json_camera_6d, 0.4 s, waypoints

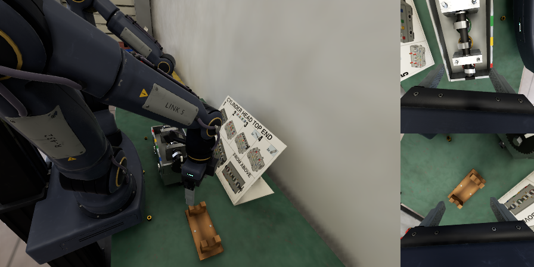R -8 151 519, -5 81 58, 37 -52 77, 93. L -139 -73 804, -5 81 58, -99 4 -14, 93. Base. Camera 629, 5 -81 -58
{"right": {"position": [-0.008, 0.151, 0.519], "rotation": [-0.926, -0.256, 0.277, 0.373, -0.525, 0.765], "gripper": 0.093}, "left": {"position": [-0.139, -0.073, 0.804], "rotation": [0.132, 0.581, -0.803, -0.990, 0.035, -0.137], "gripper": 0.093}, "base": [0.000, 0.000, 0.000]}

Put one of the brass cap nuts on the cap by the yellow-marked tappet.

{"right": {"position": [-0.006, 0.152, 0.519], "rotation": [-0.926, -0.257, 0.276, 0.373, -0.524, 0.766], "gripper": 0.093}, "left": {"position": [-0.139, -0.072, 0.803], "rotation": [0.134, 0.581, -0.803, -0.990, 0.036, -0.139], "gripper": 0.093}, "base": [-0.034, 0.008, 0.000]}
